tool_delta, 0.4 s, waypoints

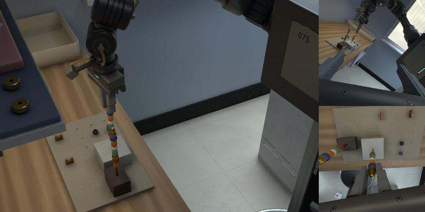R -136 753 909, 0 100 0, -59 0 81, 18. L 323 637 538, -63 12 76, 70 -34 63, 110. Camera 972, 0 64 77, 100 0 0

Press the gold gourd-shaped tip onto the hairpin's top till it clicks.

R498497500500500500499 L500500500500500500500
